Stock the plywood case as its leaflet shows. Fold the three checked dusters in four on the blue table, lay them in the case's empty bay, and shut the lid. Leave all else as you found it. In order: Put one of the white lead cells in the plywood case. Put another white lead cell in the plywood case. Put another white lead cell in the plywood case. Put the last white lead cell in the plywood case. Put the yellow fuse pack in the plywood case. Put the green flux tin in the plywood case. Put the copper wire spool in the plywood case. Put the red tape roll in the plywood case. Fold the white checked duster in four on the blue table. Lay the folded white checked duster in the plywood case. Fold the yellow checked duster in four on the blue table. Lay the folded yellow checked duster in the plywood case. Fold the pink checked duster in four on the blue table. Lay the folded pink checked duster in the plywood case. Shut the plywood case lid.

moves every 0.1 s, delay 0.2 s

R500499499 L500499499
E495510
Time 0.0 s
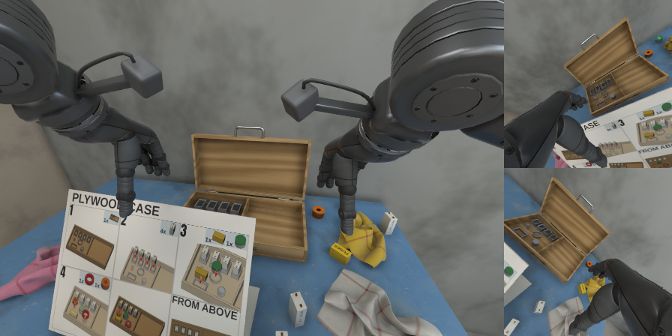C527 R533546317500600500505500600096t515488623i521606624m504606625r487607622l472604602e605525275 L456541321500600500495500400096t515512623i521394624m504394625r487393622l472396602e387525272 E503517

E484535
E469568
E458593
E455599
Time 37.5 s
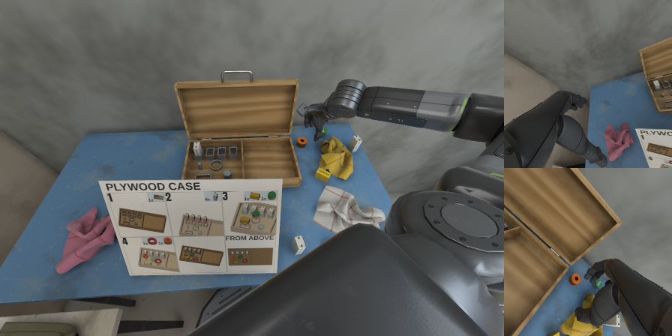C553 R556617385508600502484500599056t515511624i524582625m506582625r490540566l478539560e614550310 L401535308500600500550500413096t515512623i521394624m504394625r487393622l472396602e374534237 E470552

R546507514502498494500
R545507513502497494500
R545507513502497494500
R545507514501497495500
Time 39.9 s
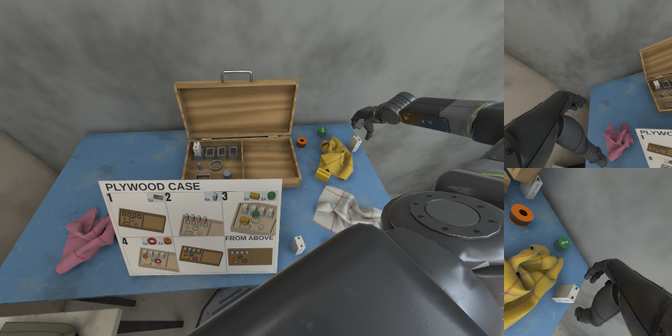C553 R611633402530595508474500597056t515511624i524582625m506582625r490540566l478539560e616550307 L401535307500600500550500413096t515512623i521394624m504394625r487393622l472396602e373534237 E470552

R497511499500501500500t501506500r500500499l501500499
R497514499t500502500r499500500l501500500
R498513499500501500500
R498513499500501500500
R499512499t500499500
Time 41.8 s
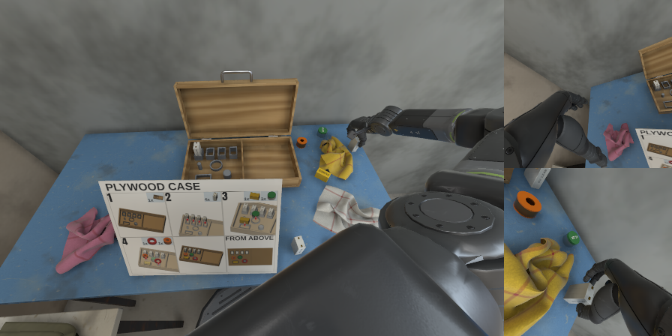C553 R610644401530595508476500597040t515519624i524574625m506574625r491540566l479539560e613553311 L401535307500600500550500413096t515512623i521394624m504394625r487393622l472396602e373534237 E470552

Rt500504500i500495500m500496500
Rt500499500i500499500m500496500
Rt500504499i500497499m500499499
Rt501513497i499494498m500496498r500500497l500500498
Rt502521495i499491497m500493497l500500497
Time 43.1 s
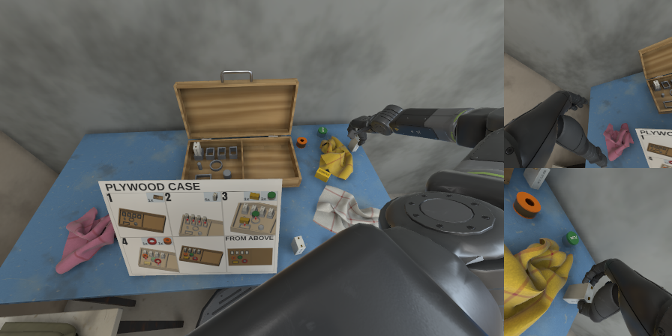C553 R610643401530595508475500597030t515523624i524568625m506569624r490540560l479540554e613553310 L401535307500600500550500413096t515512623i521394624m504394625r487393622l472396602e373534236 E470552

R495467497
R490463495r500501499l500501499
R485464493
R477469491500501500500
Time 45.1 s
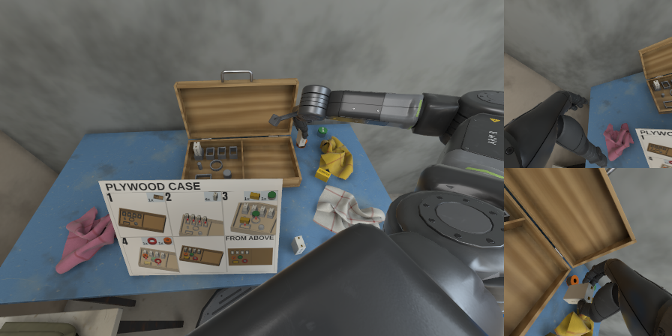C553 R543617384530595505485500599030t515523624i523568625m506569624r490542556l478542551e603556323 L401535308500600500550500413096t515512623i521394624m504394625r487393622l472396602e374534237 E470552

R449500502
R448500502500502500500
R448500502
R449500502500502500500
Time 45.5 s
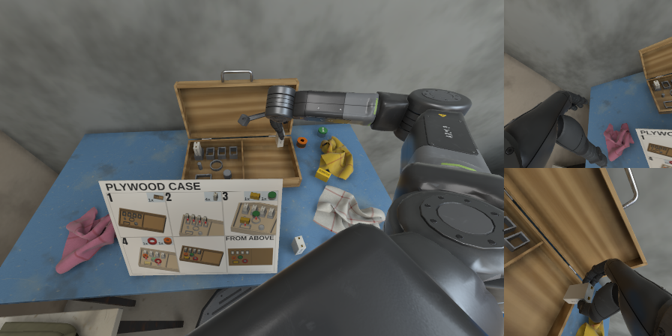C553 R523618383530595504487500599030t515523624i523568625m506569624r490542556l478542551e587562334 L401535308500600500550500413096t515512623i521394624m504394625r487393622l472396602e374534237 E470552

R449500502
R450500502501501500500
R449500502501501500500
R450500502501502500500
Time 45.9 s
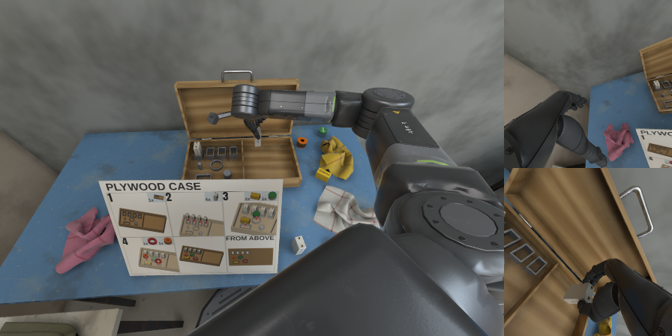C553 R503618385530595503490500600030t515523624i523568625m506569624r490542556l478542551e568566341 L401535307500600500550500413096t515512623i521394624m504394625r487393622l472396602e374534237 E470552

R449500502500502500500
R451501502500502500500
R453502502
R459505503501501500500
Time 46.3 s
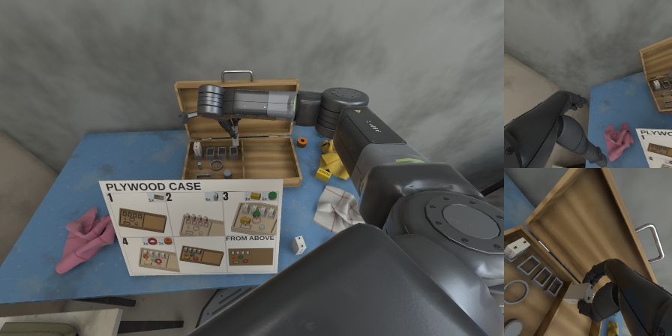C553 R483619386531595502492500600030t515523624i523568625m506569624r490542556l478542551e548568344 L401535307500600500550500413096t515512623i521394624m504394625r487393622l472396602e374534237 E470552

R465509503
R473514503
R480517503
R487518503
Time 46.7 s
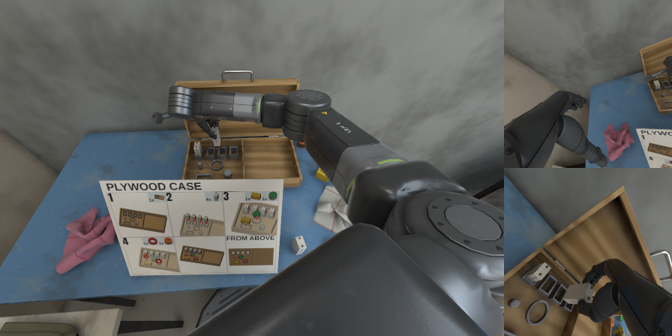C553 R466622387531595502494500600030t515523624i523568625m506569624r490542556l478542551e529568341 L401535307500600500550500413096t515512623i521394624m504394625r487393622l472396602e375534237 E470552

R492517502
R497512500
R500506499
hold
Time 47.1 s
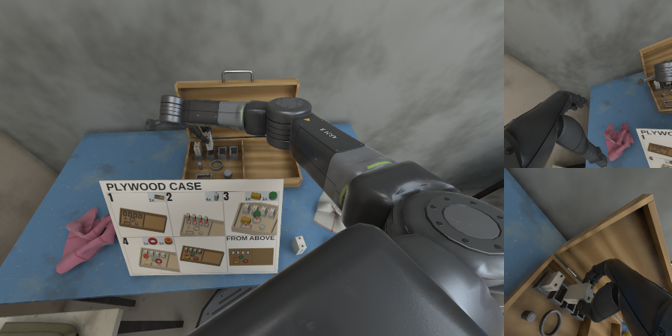C553 R459629389531595502494500600030t515523624i523568625m506569624r490542556l478542551e521571338 L401535307500600500550500413096t515512623i521394624m504394625r487393622l472396602e375534236 E470552

R501499500500500501500
hold
hold
hold
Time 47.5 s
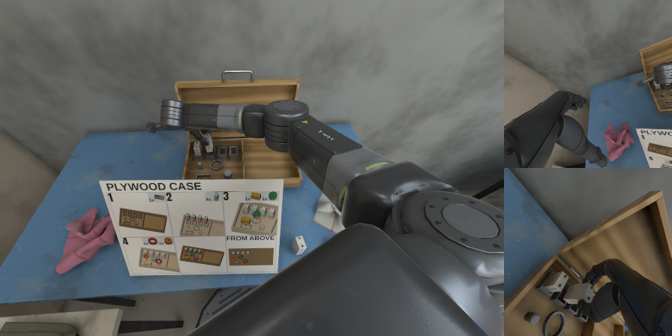C553 R459631389531595502494500600030t515523624i523568625m506569624r490542556l478542551e520572338 L401535307500600500550500413096t515512623i521394624m504394625r487393622l472396602e375534236 E470552

hold
hold
R503498499
hold
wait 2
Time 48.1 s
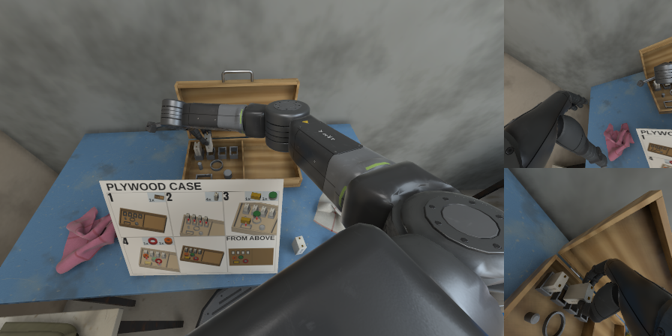C553 R459631389531595502494500600030t515523624i523568625m506569624r490542556l478542551e521572338 L401535307501600500550500413096t515512623i521394624m504394625r487393622l472396602e375534236 E470552

R501502500
R502504500500501501500
R502506499e499499500
R502505500501501501500e499497500
R502505500e498498500
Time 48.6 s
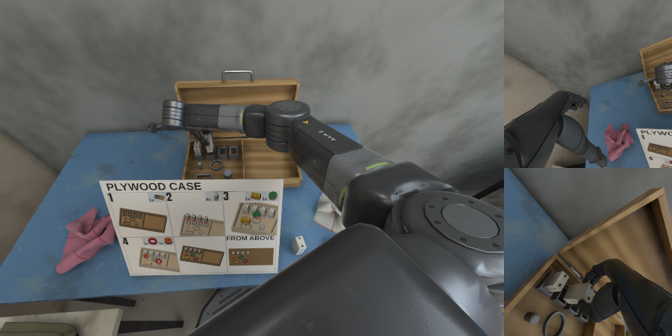C553 R459632389530595502494500600030t515523624i523568625m506569624r490542556l478542551e521572338 L401535307500600500550500413096t515512623i521394624m504394625r487393622l472396602e375534236 E470552

R501505499
R501505499
R501505499
R502506499
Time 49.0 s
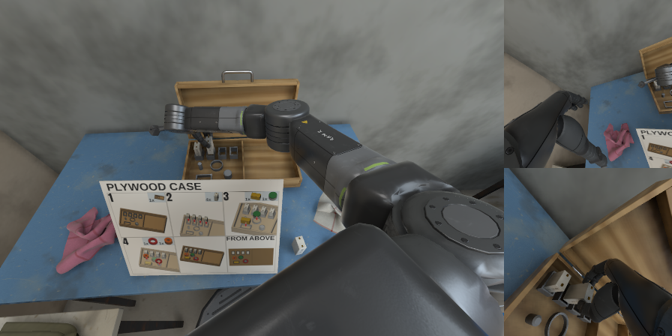C553 R459635389530595502495499600030t515523624i523568625m506569624r490542556l478542551e521572338 L401535307500600500550500413096t515512623i521394624m504394625r487393622l472396602e374534236 E470552

R502508499
R503511500
R503515500
R504516500i500490498m499493499r500501500
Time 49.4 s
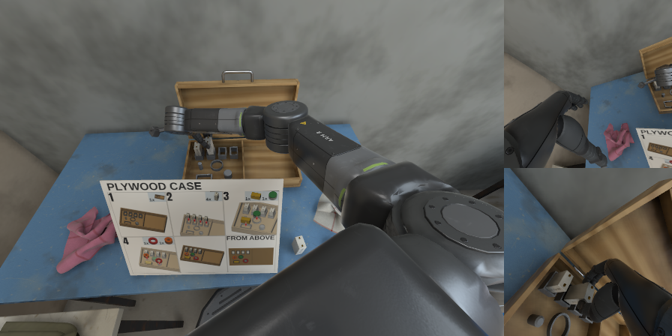C553 R459636389529596503495499600030t515524624i523568625m506568624r490542556l478542551e520572338 L401535307500600500550500413096t515512623i521394624m504394625r487393622l472396602e375534237 E470552

R504513499
R505510499500501500500
hold
hold
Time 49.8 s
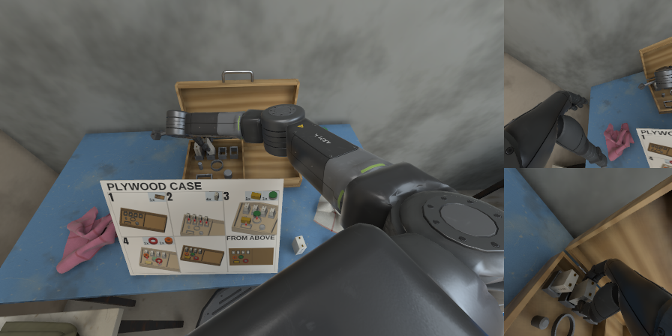C553 R459640389529596502495499600027t515525623i525568626m506565624r490543556l478542551e519574337 L401535308501600500550499413096t515512623i521394624m504394625r487393622l472396602e375534237 E470552

hold
Rt503515496i498488496m500499499
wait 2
R504502501
hold
R504500501
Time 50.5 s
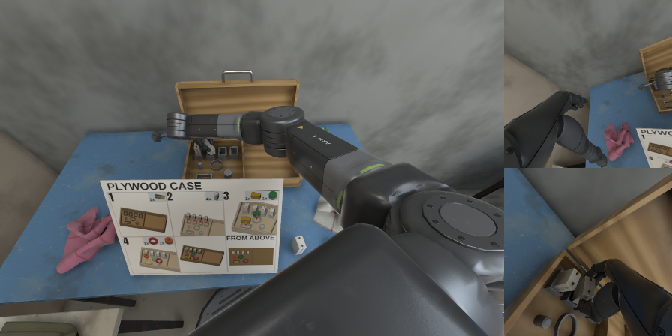C553 R459641389529596502496499600024t515526623i526569625m505561622r490543556l478542551e519575337 L401535308501600500550500413096t515512623i521394624m504394625r487393622l472396602e375534237 E470552

R504496501
R504493501
R503490501
R502490500500501503500t504516496i497486497m500498500
R503493499500503508500
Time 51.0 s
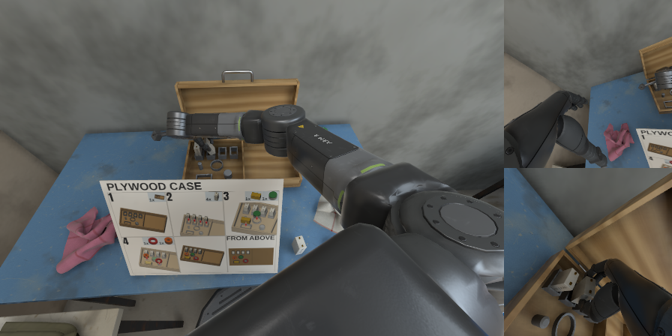C553 R459640389529596502496499600024t514526623i526570625m505561622r490543556l478542551e520574337 L401535308501600500550499413096t515512623i521394624m504394625r487393622l472396602e375534237 E470552

R505496499500504512500t505516496i497484496
R506498499500505514500
R506498499500505515500t504517496i497482495m501498499
R506499499500505515500
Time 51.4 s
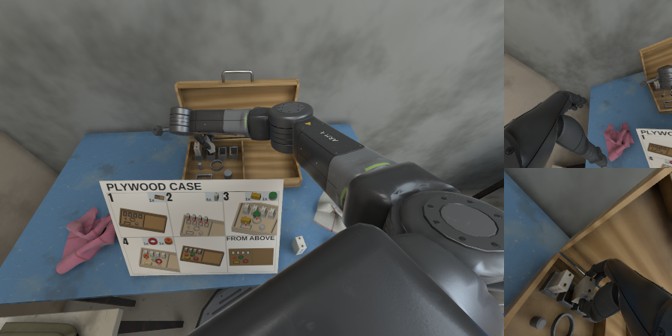C553 R460637389521598501499499600023t515527623i525570626m505560622r490543556l478542551e525573339 L401535307501600500550500413096t515512623i521394624m504394625r487393622l472396602e375534236 E470552

R506498499500505514500
R505498499499505514500
R505499499499505514500
R505499499500505514500
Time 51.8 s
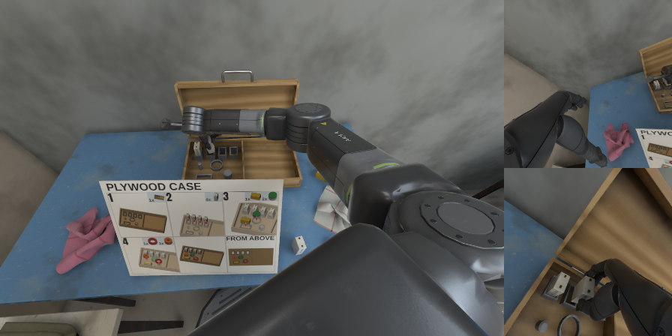C553 R461637389501600501506499600023t515527624i526570626m506559622r490543556l478542551e534575340 L401535307500600500550500413096t515512623i521394624m504394625r487393622l472396602e374534236 E470552

R505499499500503512500
hold
hold
hold
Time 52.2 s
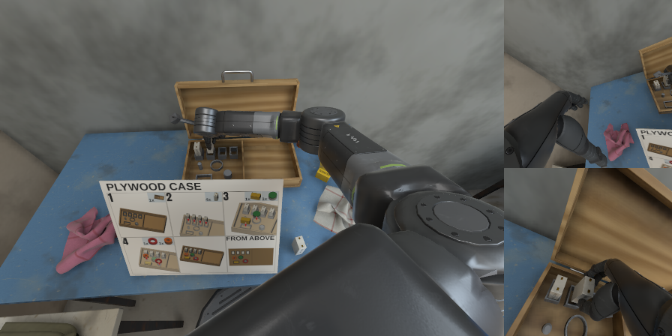C553 R462637388483599501512501599023t515527624i526570626m506559622r490543556l478542551e543578340 L401535307500600500550500413096t515512623i521394624m504394625r487393622l472396602e374534236 E470552

R500499499t505517495
hold
hold
Rm500500501
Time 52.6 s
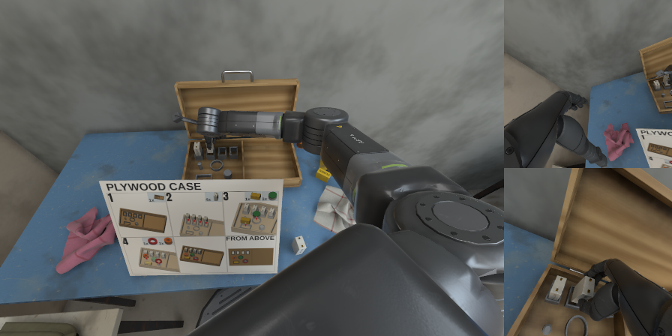C553 R462637389481598501512502599023t515527624i526570626m506559622r490543556l478542551e544578340 L401535307500600500550500413096t515512623i521394624m504394625r487393622l472396602e374534236 E470552

hold
hold
R500500499501500499500
R499501498501500498500
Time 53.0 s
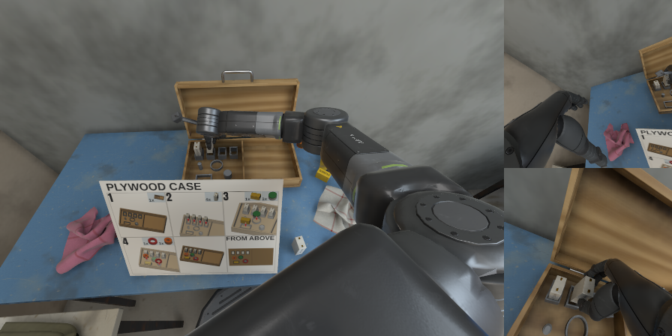C553 R462637389481598501512502599023t516527624i526570626m506559623r490543556l478542551e543578340 L401535307500600500550500413096t515512623i521394624m504394625r487393622l472396602e374534236 E470552

R498502498501499497500
R498501498501499497500
hold
hold
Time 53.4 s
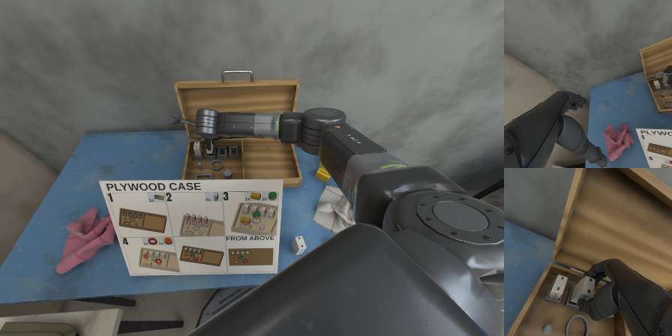C553 R461638388484599501512501599023t516527624i526570626m506559623r490543556l478542551e542578340 L401535307500600500550500413096t515512623i521394624m504394625r487393622l472396602e374534236 E470552

hold
R501499499
hold
Ri496482495m500499499
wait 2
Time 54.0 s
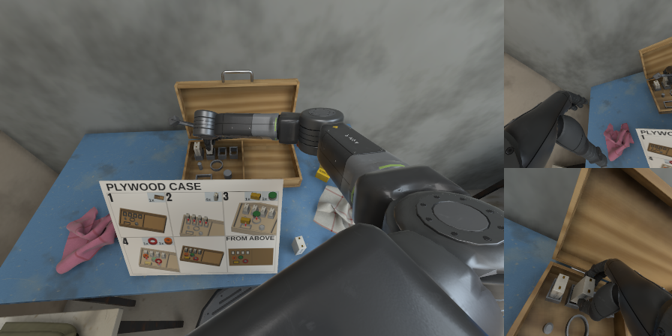C553 R461638388485599502511500599023t516527624i526570626m506559623r490543556l478542551e541578340 L401535307500600500550500413096t515512623i521394624m504394625r487393622l472396602e374534236 E470552

R501500499
R502501499
R502502499
R501502500
